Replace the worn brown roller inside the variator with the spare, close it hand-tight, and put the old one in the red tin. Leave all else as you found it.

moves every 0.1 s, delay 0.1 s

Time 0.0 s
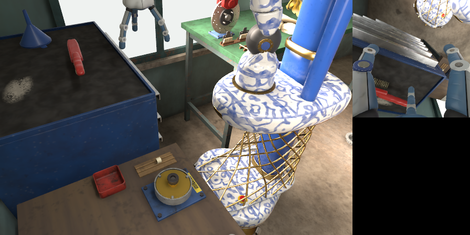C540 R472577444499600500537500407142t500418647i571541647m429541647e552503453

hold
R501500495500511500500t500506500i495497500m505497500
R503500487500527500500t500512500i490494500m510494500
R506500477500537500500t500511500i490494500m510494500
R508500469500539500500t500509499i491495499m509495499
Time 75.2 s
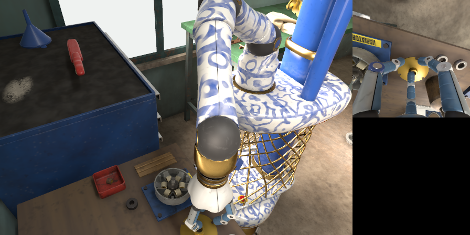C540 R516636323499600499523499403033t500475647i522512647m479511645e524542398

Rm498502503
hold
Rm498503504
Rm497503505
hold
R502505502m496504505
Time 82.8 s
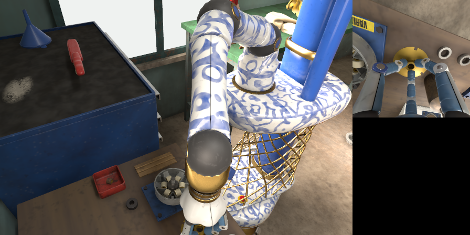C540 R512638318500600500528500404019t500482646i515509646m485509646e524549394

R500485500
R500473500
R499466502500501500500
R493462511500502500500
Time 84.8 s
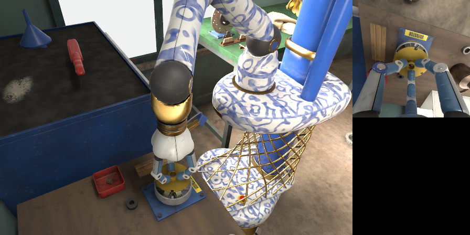C540 R497621343500600500522500402019t500482646i515509646m485509646e519531416

R500506500
R500507500
R500506500
R500505500
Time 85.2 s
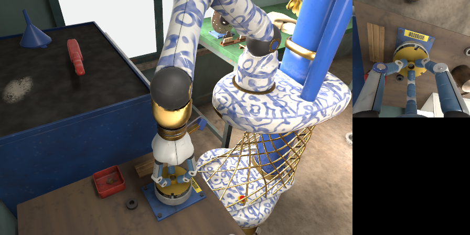C540 R497624342500600500522500402019t500482646i515509646m485509646e518532415

R500503500m514493493
R500502501
hold
hold
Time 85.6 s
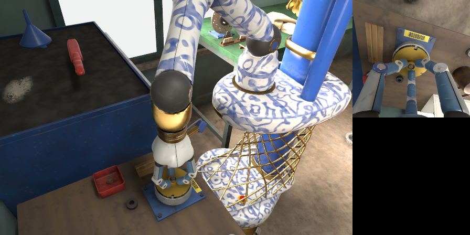C540 R497625343500600500522500402019t500482646i515509646m485509646e518533415

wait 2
R500500500500501500500
R500502500
R500503500i487494494
R500504500
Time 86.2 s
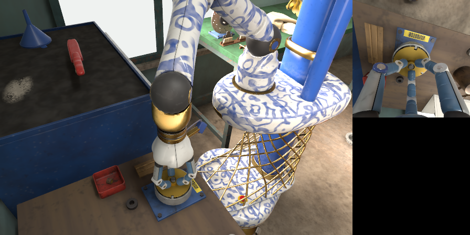C540 R497626342500600500521500402019t500482646i515509646m485509646e518533415

R500504500
R501503500
hold
R500500500
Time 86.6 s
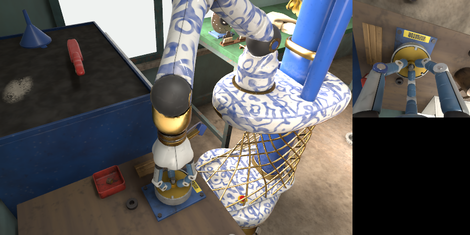C540 R497627343500600500521500402019t500482646i515509646m485509646e518533415

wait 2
Rt500508497i490495495m510494495
Rt500503499i496498499m504498499
Rt500499500i501500500m499500500
Rt500499500i501501500m499501500
Rt500498500i502501500m499501500
Rt500498500i502501500m498501500
Rt500495500i505503500m495503500
Rt500494500i506503500m494503500
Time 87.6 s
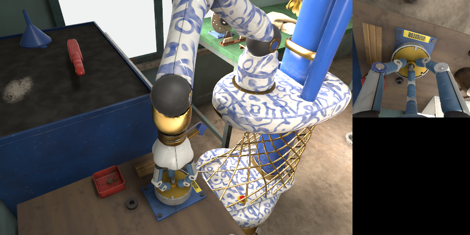C540 R497627342500600500521500402024t500479647i517510646m484510646e518533415

Rt500494500i506503500m494503500
Ri505502500m495502500
R500499500
R500494500t500501500i501501501m498500501
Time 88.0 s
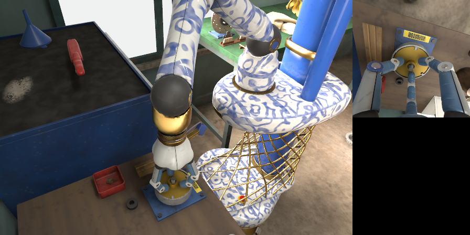C540 R497627342500600500521500402037t500473647i523513646m478513646e518534415

R499487500500498500500i499500500m501499500
R495483499500488500500m501499500
R489484496500475500500t500499500i501500500m500501500
R480489492500463500500t500497500i502501500m498501500
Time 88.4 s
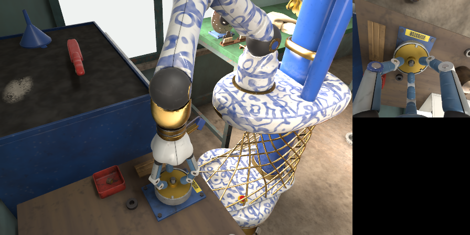C540 R495622342500600500533500406038t500474646i523514646m477513646e517533416

R472494490500456500500
R467499488500453499500
R466502488500452499500
R468507488499452500500
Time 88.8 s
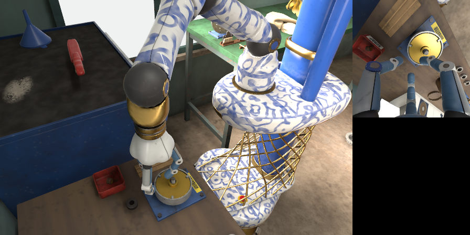C540 R483620338501600501585499447042t500471647i525515646m475514646e511545411

R473512490499453501500
R481517493499452501500
R489519496500453501500e493522496
R495517498499456501500
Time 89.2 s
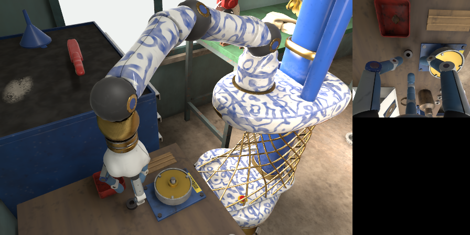C540 R473624334501600500600499508042t500471647i525515646m475514646e509555407

R497514499499462500500
R499507499500477500500
hold
hold
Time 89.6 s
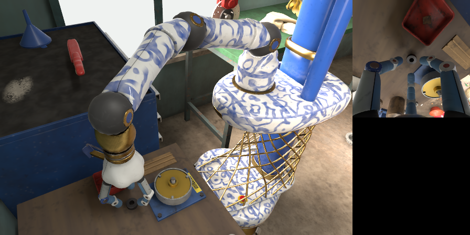C540 R472630334501600501581499559042t500471647i525515646m475514646e507560406

hold
hold
R500508502t500502500i498499500m502499500
R500515503t500503499i496498499m504498499
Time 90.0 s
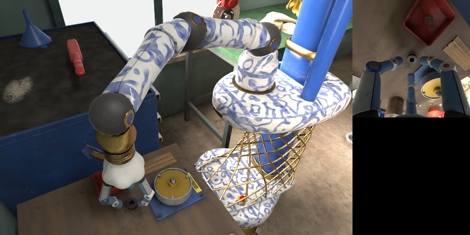C540 R472631334500600500581500559042t500471647i525515646m475514646e507560406

R500514502t500502500i499499500m501500500
R501510500t500503499i497498499m503498499
R500508500t500507498i492495497m508496497
R500506500t500499501i501500501m499501501
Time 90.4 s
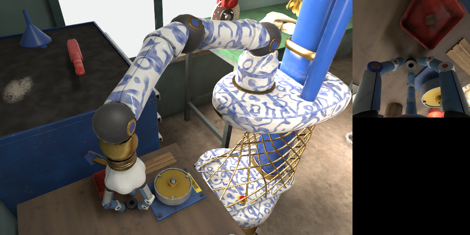C540 R472637334500600501581500558032t500476645i520512645m480512645e505562407

Rt500497501
hold
hold
hold
Rt500502500i497499500m503498500
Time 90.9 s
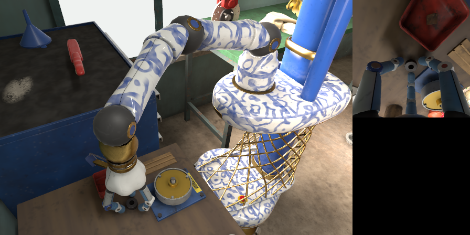C540 R472638334500600500581500558038t500473646i523513647m477514647e505563407

Rt500504500i495498500m505497500
Rt500504500i495497500
Rt500504501i495497500m505497500
Rt500504501i495497500m505497500
Rt500505500i495497500m505497500
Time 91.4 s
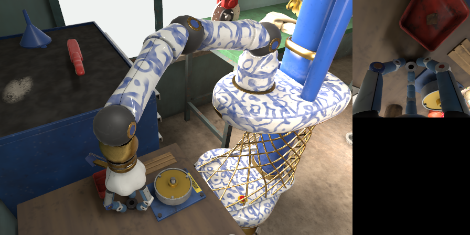C540 R472638334500600500581500558028t500477647i518510647m481511647e505563407

Rt500502499i498499499m502499499
Rt500505498i494497497m506497497
Rt500508496i490494494m510494494
hold
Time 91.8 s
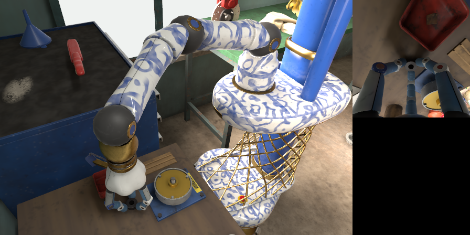C540 R472638334500600500581500558024t500479647i517510647m483510647e505563407

R500499500
R500493500i491496496m509495496
R500485500500499500500
R500476501
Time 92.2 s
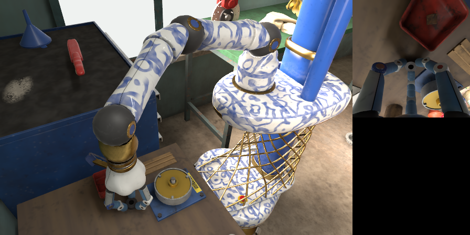C540 R472636334500600500581500559023t500480647i516509647m484510647e506561407

R502468501500496500500
R510463503500488500500
R521464507500479500500
R534475512500475500500e499472524
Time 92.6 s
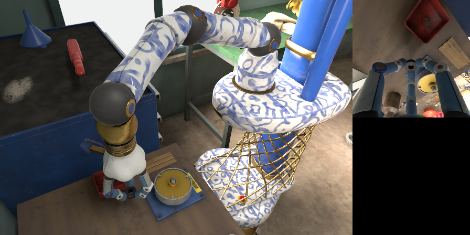C540 R475622335500600500573500569023t500480646i516509647m483510647e507552411

R542489515500475500500e497476527
R540498514500475499500e498482522
R534502511501475499500
R524506508501476499500
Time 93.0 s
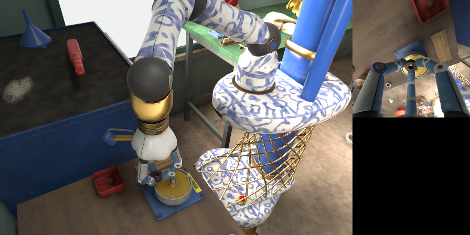C540 R490617340499600500546501589023t500480646i516509647m483510647e507544419

R515508505500478499500
R507505503500487499500
hold
hold
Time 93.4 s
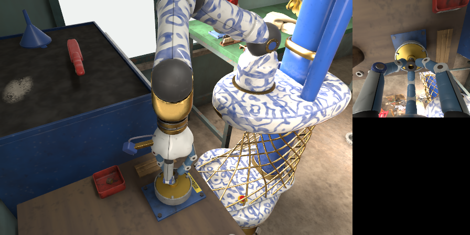C540 R497620343499600500517500598023t500480646i516509647m483510647e506543422

R500500500500500499500
hold
hold
R500502500
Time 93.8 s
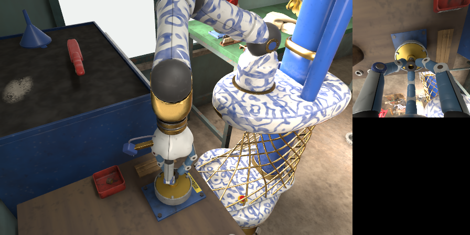C540 R497620343500600500517500599023t500480646i516509647m483510647e506543422

R500504501
R500504501
R500503501
R500503500
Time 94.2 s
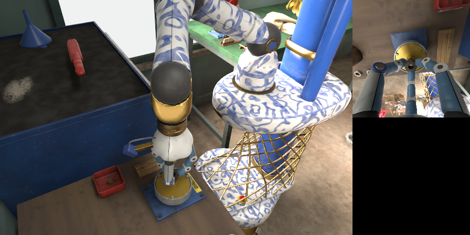C540 R497621343500600500517500599023t500480646i516509647m483510647e506544422

R500503500
R500504500
R500504500
R500502500
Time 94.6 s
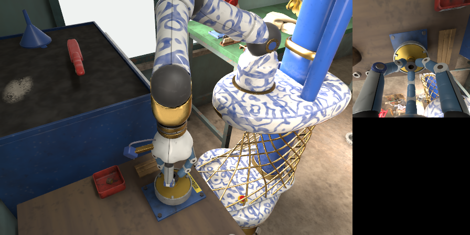C540 R497623343500600500517500599023t500480646i516509647m483510647e505544422

R500501500
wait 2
R500501500500524500500t500508497i488494494m512493494
R500501500500548500500
R500501500500557501500m512492494e508490496
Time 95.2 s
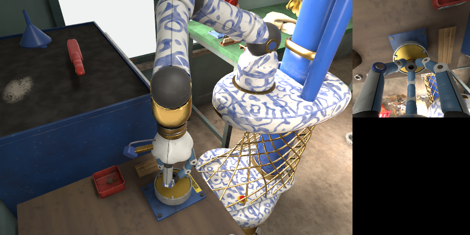C540 R497623343500600500531500595023t500481646i516509646m484510647e506543422

R500501500500558501500
R500501500500558500500
R500501500500558500500
R500501500500557500500
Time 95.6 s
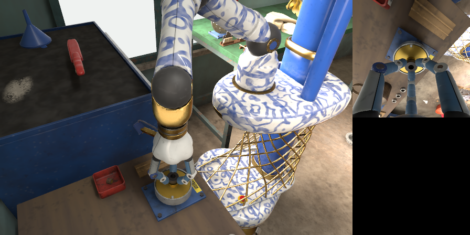C540 R497623343500600500596500527022t500481646i516509646m484510646e512537419

R500501500500557500500
R500501500500558500500e509493494
R500501500500558500500
R500501500500557500500
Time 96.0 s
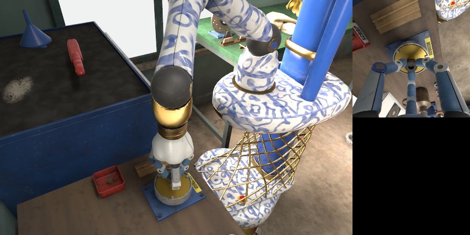C540 R497623343500600500588500452022t500480646i516509646m484510646e515534418

R500501500501557500500
R500501501501557500500
R500501501500557500500
R500501501500558500500
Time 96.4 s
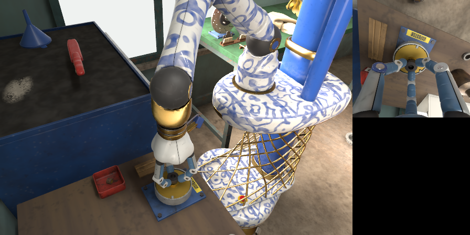C540 R497623343500600500521500402022t500480646i516509646m484510646e521530414

R500501500500557500500
R500501500501557501500
R501501501501558501500
R501501501500558500500i487496495m511492495e510497494
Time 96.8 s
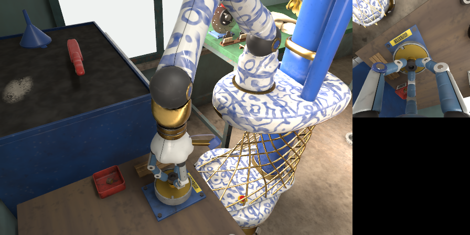C540 R497623343500600500438500421022t500481646i517509646m484510646e526528411

R500501500500557500500
R500501500500557500500
R501501500500557501500
R501501501501557501500
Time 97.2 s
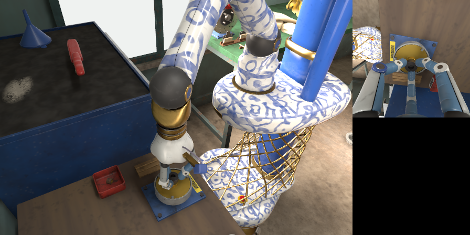C540 R497623343500600500400500497022t500481646i516510646m484510647e531526408

R500501500501558500500
R500501500500558500500
R501501500500557501500
R501501500500557501500
